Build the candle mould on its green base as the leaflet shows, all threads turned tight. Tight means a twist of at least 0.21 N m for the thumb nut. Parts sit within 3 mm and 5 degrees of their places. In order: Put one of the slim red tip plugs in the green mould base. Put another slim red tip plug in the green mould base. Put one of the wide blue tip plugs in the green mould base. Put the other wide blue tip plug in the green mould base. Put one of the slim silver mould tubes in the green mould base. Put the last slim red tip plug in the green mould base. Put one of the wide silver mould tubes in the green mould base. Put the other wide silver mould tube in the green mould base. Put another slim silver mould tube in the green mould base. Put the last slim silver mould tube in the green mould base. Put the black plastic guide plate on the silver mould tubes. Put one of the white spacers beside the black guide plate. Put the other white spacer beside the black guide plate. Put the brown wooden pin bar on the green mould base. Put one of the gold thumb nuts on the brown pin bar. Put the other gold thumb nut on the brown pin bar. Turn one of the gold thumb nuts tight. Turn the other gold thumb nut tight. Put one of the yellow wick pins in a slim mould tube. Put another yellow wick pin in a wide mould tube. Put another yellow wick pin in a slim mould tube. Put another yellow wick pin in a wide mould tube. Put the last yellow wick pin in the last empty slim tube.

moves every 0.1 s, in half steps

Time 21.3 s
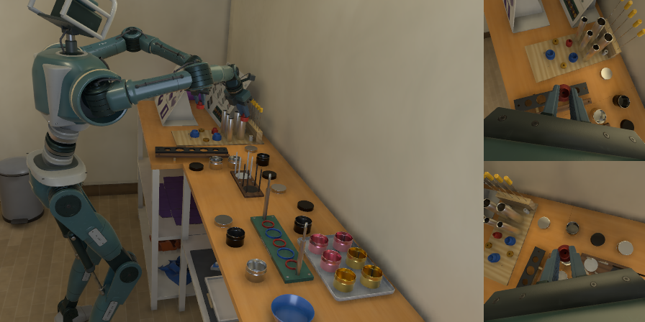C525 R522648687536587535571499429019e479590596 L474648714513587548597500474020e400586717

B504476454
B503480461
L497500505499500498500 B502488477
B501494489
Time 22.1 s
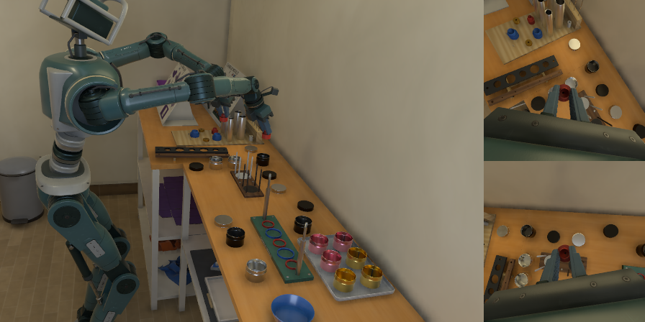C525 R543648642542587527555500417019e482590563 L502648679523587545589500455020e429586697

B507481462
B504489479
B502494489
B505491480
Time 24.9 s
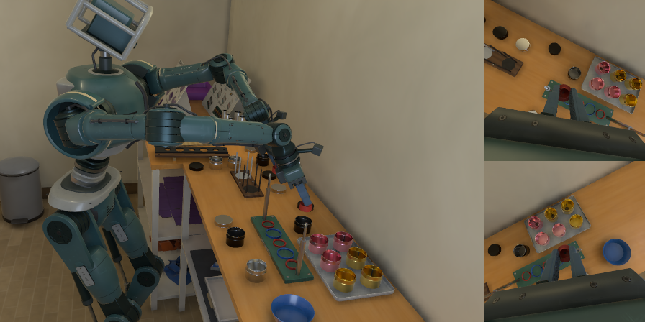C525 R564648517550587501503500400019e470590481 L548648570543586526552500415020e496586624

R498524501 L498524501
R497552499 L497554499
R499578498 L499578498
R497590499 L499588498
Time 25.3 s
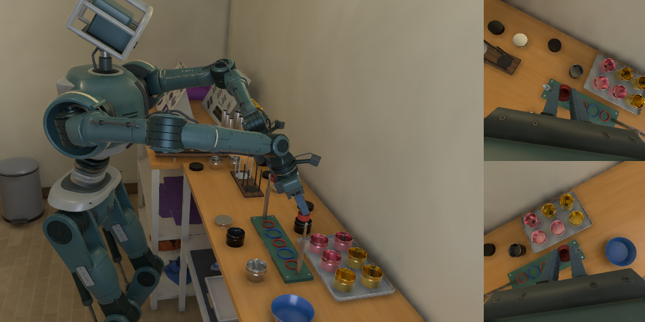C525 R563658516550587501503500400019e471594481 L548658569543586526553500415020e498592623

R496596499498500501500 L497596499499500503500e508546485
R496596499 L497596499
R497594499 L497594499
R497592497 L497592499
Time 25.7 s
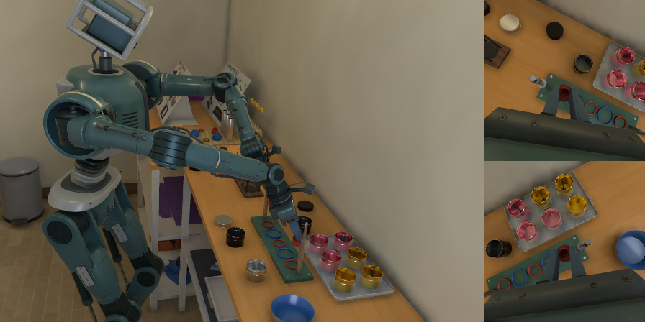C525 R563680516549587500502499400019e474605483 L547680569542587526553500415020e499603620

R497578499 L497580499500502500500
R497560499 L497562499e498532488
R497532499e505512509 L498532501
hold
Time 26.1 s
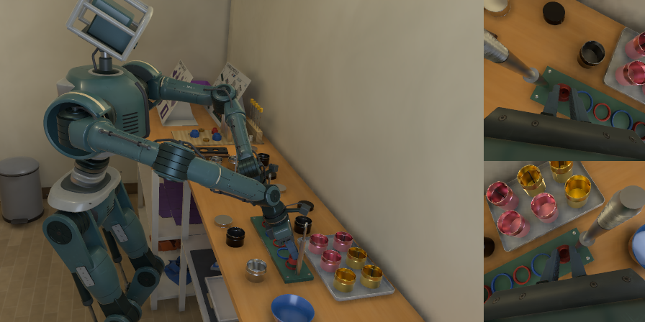C525 R562693515550587500502499400019e475612485 L547693569542587526552501415020e499611617

L500498500
hold
R501502502 L500502500
R499510509 L498512501
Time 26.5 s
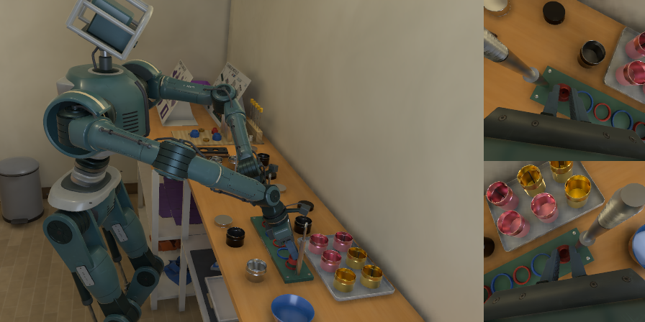C525 R562693516550587500502499400019e475612485 L547693569542587526552500415020e499611617

R496520514 L497524503
R497524509 L499526503
R499524503 L500524500
R500522500 L500524500
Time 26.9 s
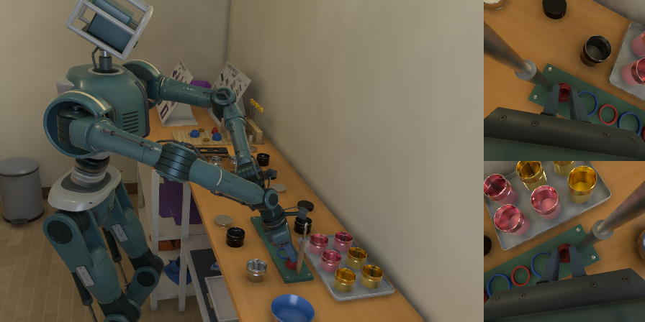C525 R562698518550587500502499400019e476614487 L547698570542587526552500415020e499615616

R498526501 L498526501
R498526501 L497526499499500503500
R498526501499498504500
hold
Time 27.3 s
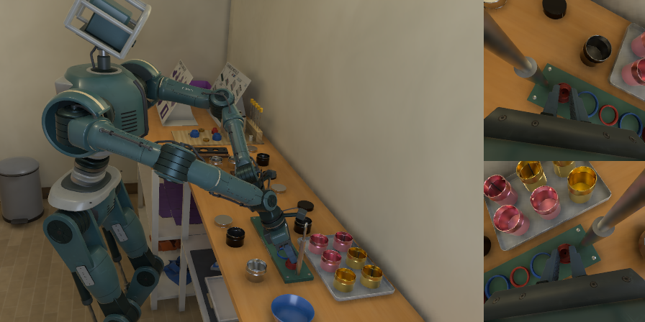C525 R562698518551586500502499400019e476615487 L547699570543586526552500415020e498615616

hold
R498514501 L497514499
R498506501499500504510 L497506499499500504510
R498504501499500504500 L497504499
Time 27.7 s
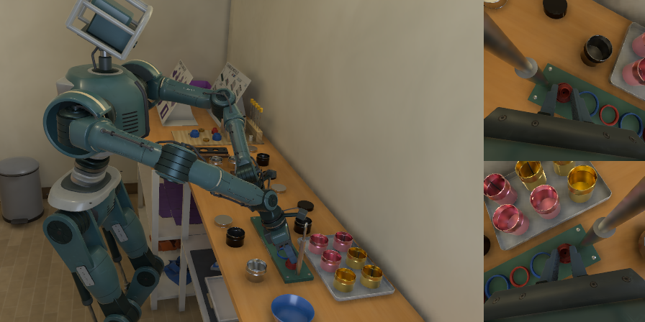C525 R562698517550586500502499400025e476615487 L546699570543587526552500415029e499615616

L499504498
R499502504
R499498503 L500498500
R501476502 L500472500
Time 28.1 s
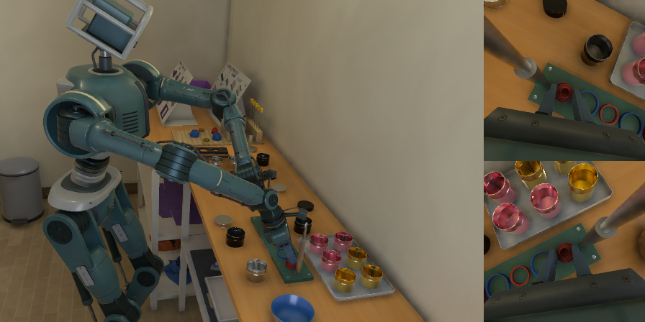C525 R562698518549587500502499400029e476615487 L546698570542587526552500415030e499615616

R505446503 L502440499
R511420509500502500500 L501414497500502500500
R517408513500504500510 L502402499501508502500e501432521
R520404517502506499500 L508414497500520500500
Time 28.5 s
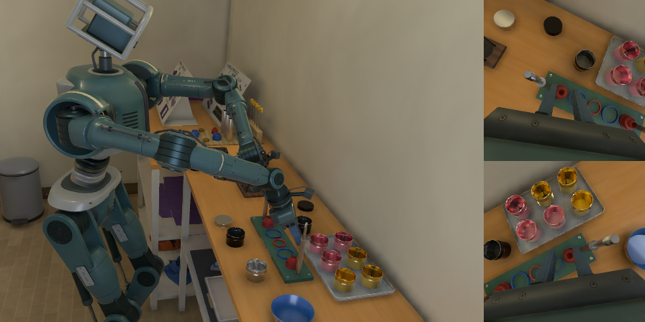C525 R564680520549587499500499400036e476606486 L547679569543587524548500412030e499604620

R523404520502508499500 L511434490500530500500
R523404520500508500500 L513456489500536500500
R523408520500506500500 L513470489500538500500
R520420515500504500500 L515472489500538500500
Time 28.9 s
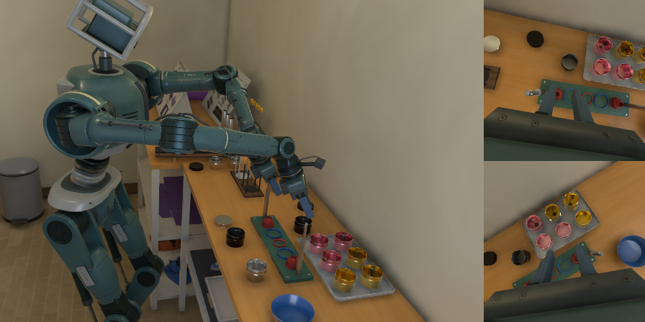C525 R569659525550587498495500400039e477598491 L550669567548587511522500402030e499597627

R515440512500504500500 L513474487500536500510
R509466508 L513474487500536500500e499486521
L513474489500538500500e497484524
L513476489500538500500
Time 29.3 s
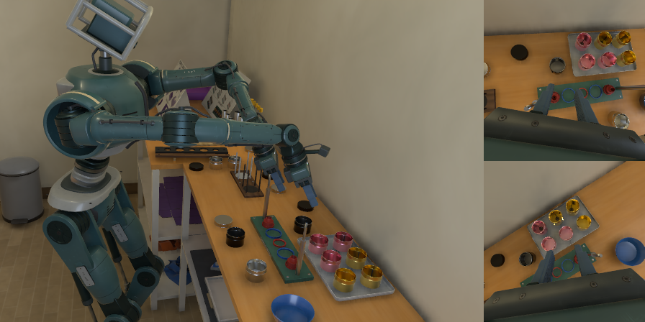C525 R571652526549587497494500400039e477595494 L553663564550587497493500400040e499594632

L511474488500538500500
L511474488500538500500
L511474488500536500500
L511474488500536500500
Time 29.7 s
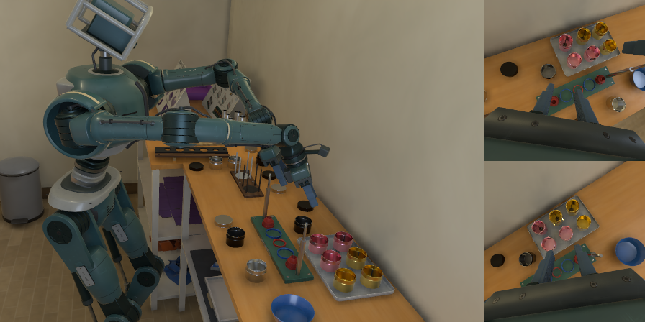C525 R571653526549587497494500400039e477595494 L555657562547587483465500406040e499593637

L509476489500536500500
L508478493500532500500
L506482494500526500500
L505490496500514500500
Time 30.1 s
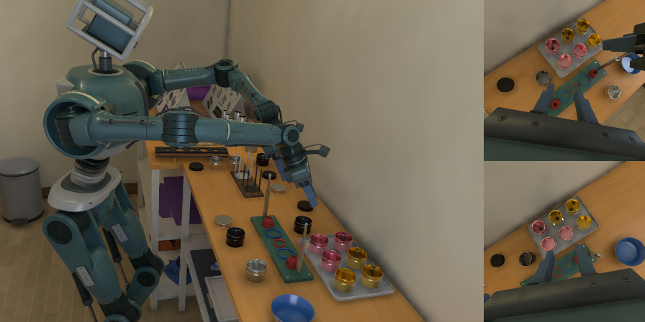C525 R571653526549587497494500400039e477595494 L557653560542587473446500416040e499594640

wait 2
L500502500500500500500
hold
B499501501
B495505508
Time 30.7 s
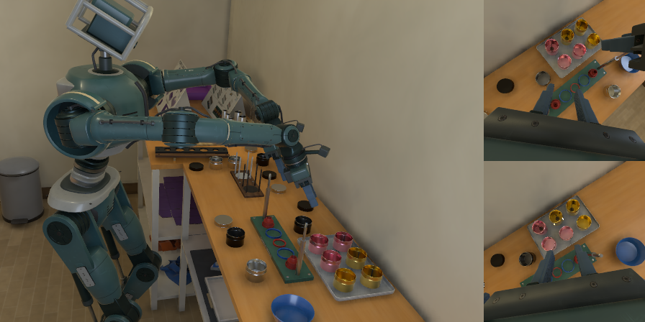C525 R571653527549587497494500400039e477595494 L557653561542587473445500416040e498595641

B488513521
R497498505499500498500 B481520533
R498496507 B477524539
B477523538
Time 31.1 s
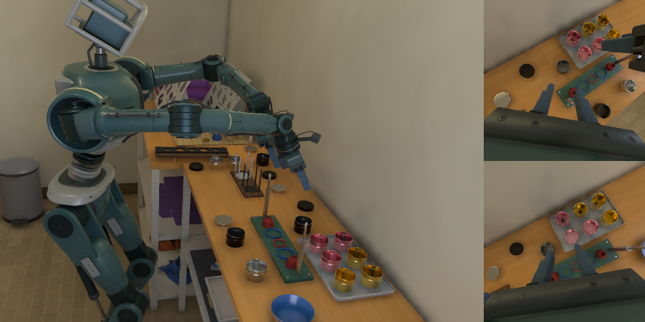C525 R568653554550587502505500400039e478595509 L551653587545586477454500411040e486595658

B482518529
B491510515
B496505508
B493508514
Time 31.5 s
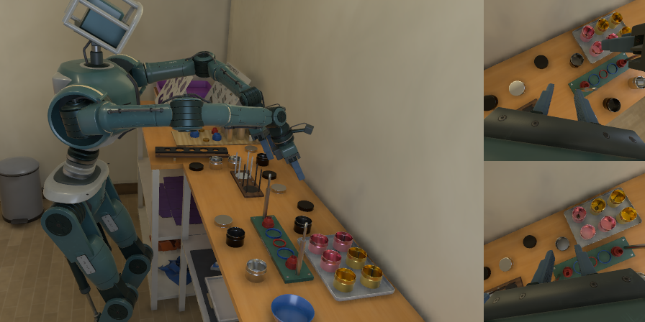C525 R565653567550587505509500400039e478595520 L546653599546587479459500409040e477595669

B486516526
B481523535
B479525538
B481523534
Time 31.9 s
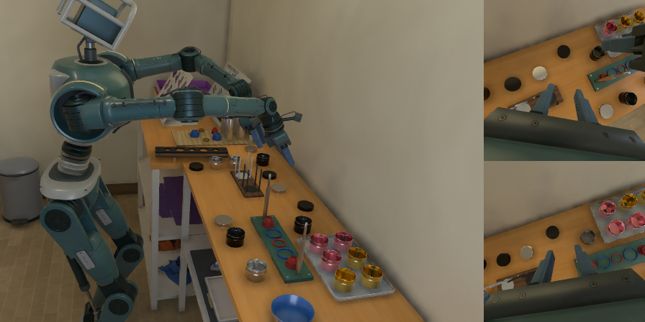C525 R558653596549587510520500402039e477595538 L536653626548586484469500405040e461595686

B487516524
B495507511
B497505507
L503502495 B494511515
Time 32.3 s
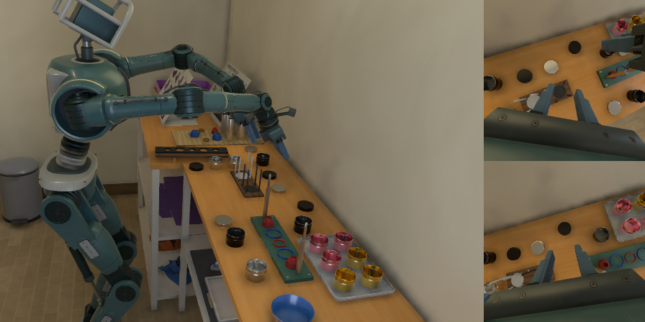C525 R555653607548587512524500403039e475595547 L532653635548587486473500404040e452595694

B489519526
B485525534
R497498503 B484526536
B486523531
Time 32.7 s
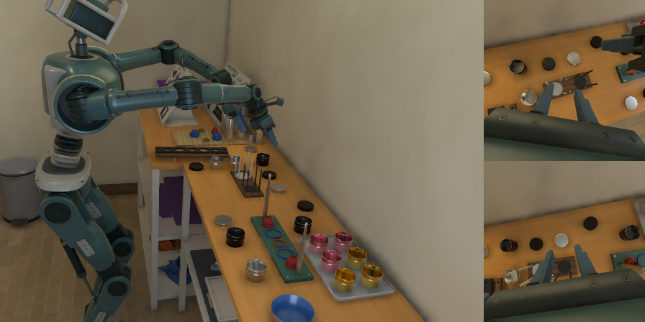C525 R545653635547587517534500406039e473595565 L520653661550586491483500402040e436594710

B489517523
B495509512
B498505507
B497509511
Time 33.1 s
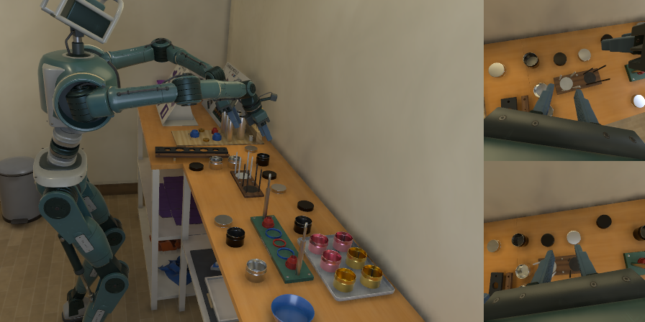C525 R542653645546587519538500407039e471595575 L514653670550587493487500401040e427594717

B494517522
B492524531
B491527534
B491527533
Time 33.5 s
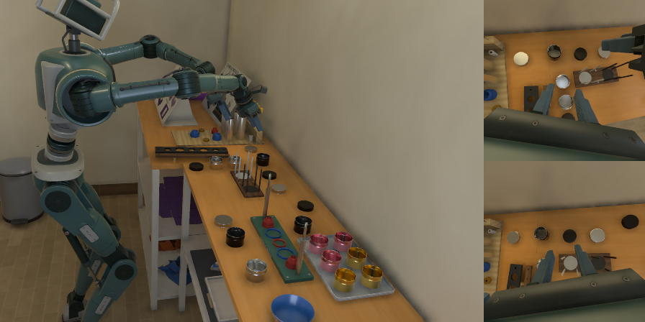C525 R531653671544587523546500411039e469595592 L502653693550586498496500400040e413594730

B493522527
B495514518
B498506508
B500505507
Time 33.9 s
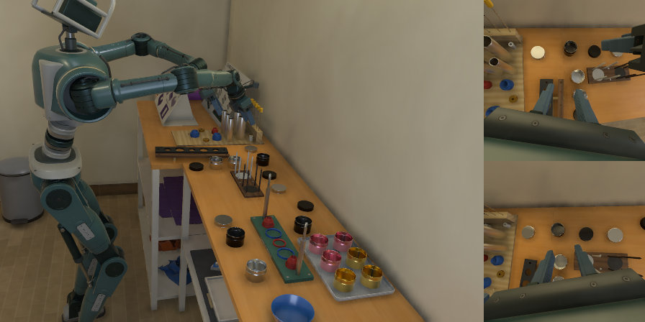C525 R525653683544587525550500414039e466595604 L495652704550586500501500400040e402595738

B500511514
B499520523
B499526530
B499529533
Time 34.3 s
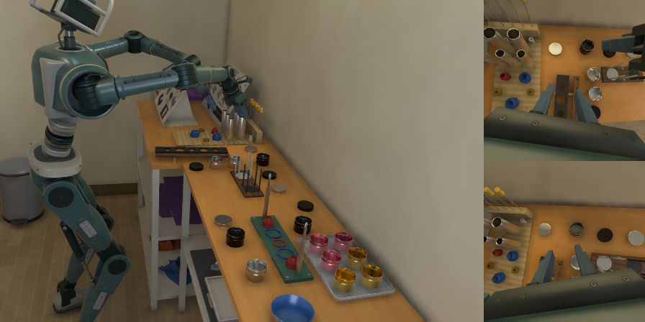C525 R517653704541587528557500418039e464595618 L485653723550586504509500400040e392594748

B499526530
B499521525
B500514516
B500506507
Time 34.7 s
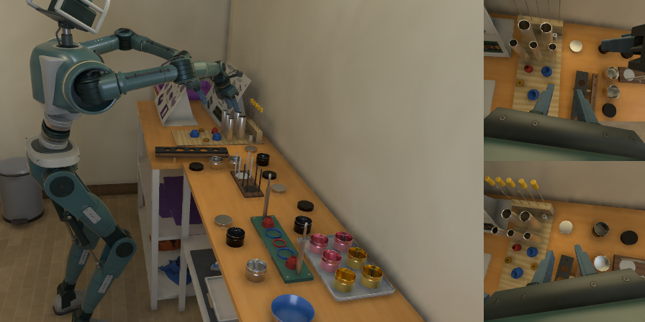C525 R508652722540587531562499422039e460595635 L475653738550586507515500401040e378595759

B502505507
B505512516
B507521527
B508527534
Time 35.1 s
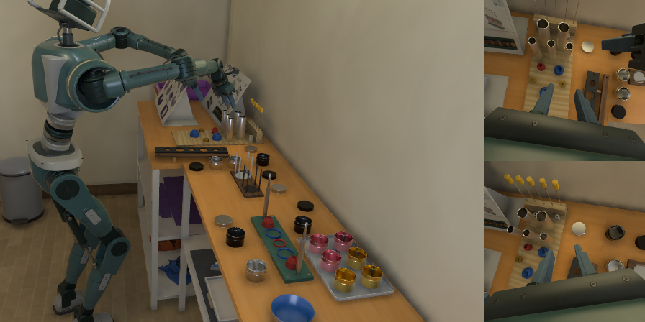C525 R502653738537587533567500426039e460595645 L468653752549587511521500402040e372594765

B509528534
B508525530
B506518522
B503509512
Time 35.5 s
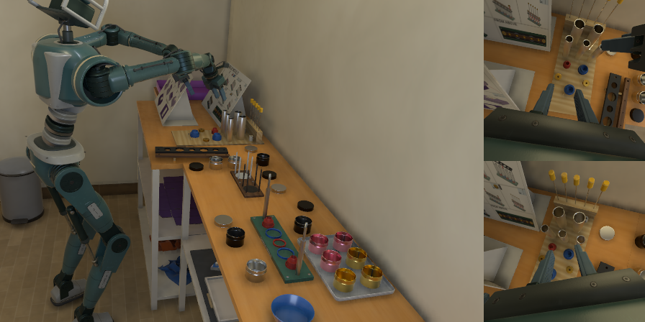C525 R490653761535587536573499431039e456595667 L456653772548586514529500404040e357595778

hold
hold
hold
hold
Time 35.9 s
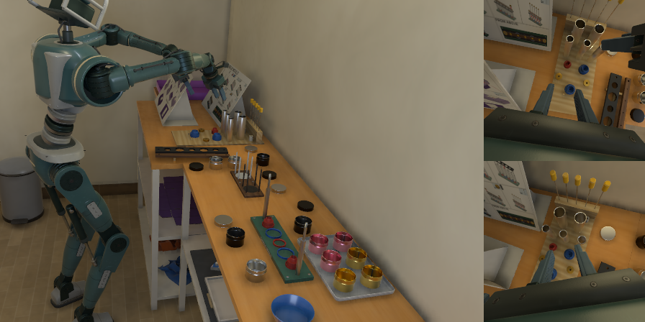C525 R491653760535587536573500431039e456595668 L456653771548587514529500404040e356595779

hold
hold
R500506500
R500532500
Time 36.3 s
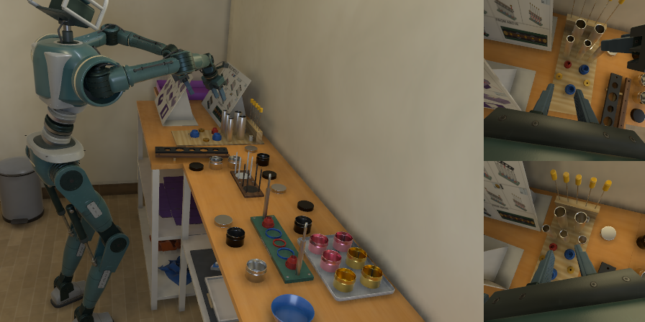C525 R491654760535586536573500431039e456595668 L456653772548586515529500404040e356595779

R499562498
R499590496
R499604498
R499610498
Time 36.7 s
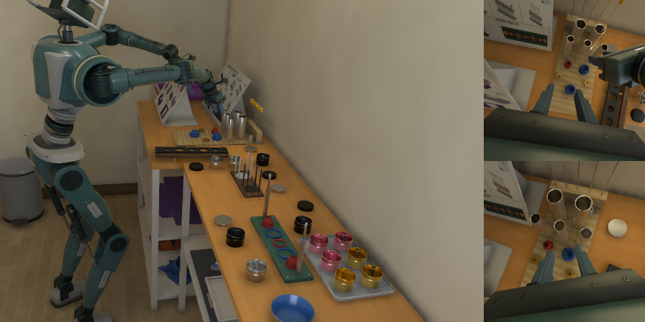C525 R491674760535587536573500431039e456604669 L456653772548586515529500404040e356594779

R499608496
R497594497
R499572498500498500500
R499542498
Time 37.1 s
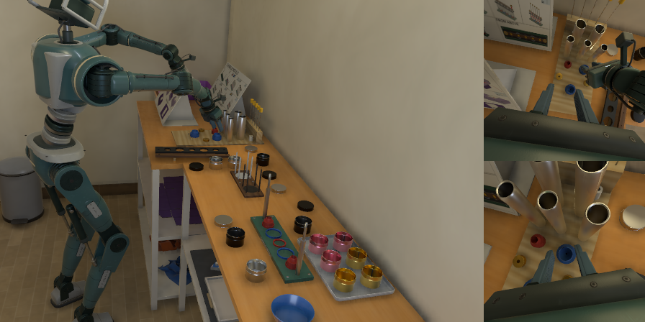C525 R490693759534587536573500432039e455616672 L456653772548587515529500404040e356594779

hold
hold
hold
R498522501
R496542501
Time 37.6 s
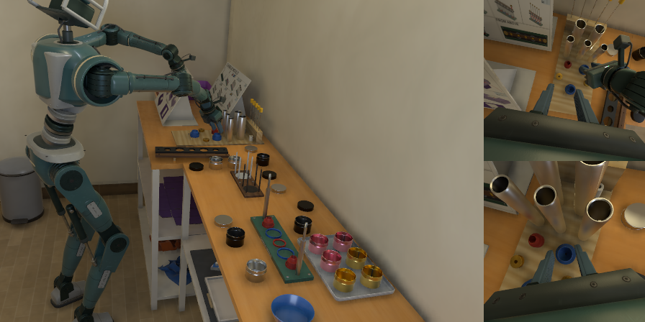C525 R490695759534587536573500432039e454618673 L456653772548586515529500404040e356594779

R498532501
hold
hold
R500500500500500500460
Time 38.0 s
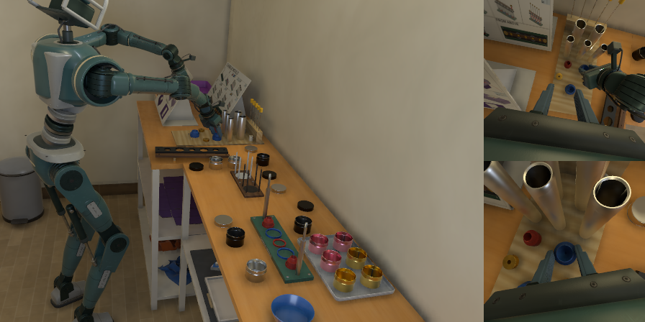C525 R490700759534587536573500432039e453621674 L456653772548586515529500404040e356594779

hold
hold
hold
R498496501 L500504500
